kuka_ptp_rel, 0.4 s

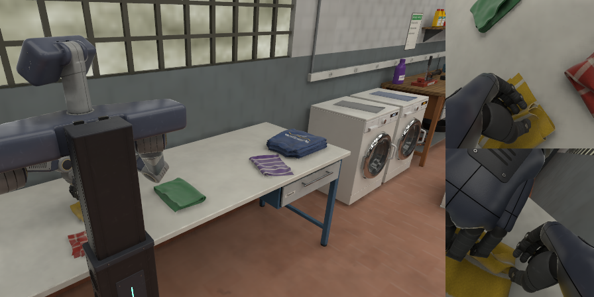R joints 22 45 -50 56 81 -76 -80, 532 -46 847, 0 22 -98, 0 98 22, 16, tips 15 31 124, 21 63 125, 4 62 125, -13 63 122, -28 65 109. L joints 12 78 -110 81 89 -46 -22, 416 -49 845, 0 23 -97, 0 97 23, 16, tips 15 -32 124, 21 -62 125, 4 -62 125, -12 -63 122, -28 -65 109. Torso joints 619. Base. Camera -818 187 1611, 72 -57 -40, -62 -79 0

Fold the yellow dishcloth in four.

R: PTP_REL {A1 0.16, A2 0.24, A3 -0.29, A4 1.37, A5 -0.77, A6 -0.22, A7 1.48}
R: GRIP(22.0)
R: SET_thumb({thumb_x -0.2, thumb_y -3.0, thumb_z 0.0})
R: SET_index({index_x 0.0, index_y 3.0, index_z 0.0})
R: SET_middle({middle_x 0.0, middle_y 2.7, middle_z 0.0})
R: SET_ring({ring_x 0.0, ring_y 2.4, ring_z 0.0})
R: SET_little({little_x 1.0, little_y 2.4, little_z 0.0})
L: PTP_REL {A1 1.04, A2 0.10, A3 0.69, A4 0.75, A5 0.63, A6 -0.15, A7 -0.77}
L: GRIP(21.8)
L: SET_thumb({thumb_x -0.1, thumb_y 2.4, thumb_z 0.0})
L: SET_index({index_x 0.0, index_y -2.7, index_z 0.0})
L: SET_middle({middle_x 0.0, middle_y -2.1, middle_z 0.0})
L: SET_ring({ring_x 0.0, ring_y -2.8, ring_z 0.0})
L: SET_little({little_x 0.0, little_y -2.5, little_z 0.0})
